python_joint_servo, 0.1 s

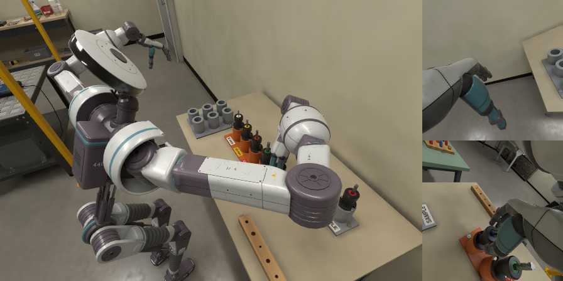R joints 138 68 -112 111 114 -113 -146, 531 -419 166, 0 0 -100, -98 -18 0, 55, tips 21 20 153, 34 96 155, 9 96 154. L joints 97 96 -49 110 88 -70 16, 603 587 330, 0 0 -100, -100 0 0, 119, tips 22 14 152, 30 -130 154, 6 -130 154. Torso joints 388. Camera -47 -740 916, 44 59 -68, 74 -66 -10
right.servo_j([2.407, 1.178, -1.955, 1.932, 1.986, -1.977, -2.541])
right.gripper.move(0.055)
right.move_thumb(0.021, 0.020, 0.153)
right.move_index(0.034, 0.096, 0.155)
right.move_middle(0.009, 0.096, 0.154)
left.servo_j([1.700, 1.675, -0.857, 1.917, 1.542, -1.224, 0.285])
left.gripper.move(0.119)
left.move_thumb(0.022, 0.014, 0.152)
left.move_index(0.030, -0.130, 0.154)
left.move_middle(0.006, -0.130, 0.154)
torso.move(0.388)

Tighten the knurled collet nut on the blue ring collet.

right.servo_j([2.407, 1.179, -1.955, 1.930, 1.990, -1.976, -2.533])
right.gripper.move(0.050)
right.move_thumb(0.021, 0.024, 0.153)
right.move_index(0.034, 0.092, 0.155)
right.move_middle(0.009, 0.092, 0.154)
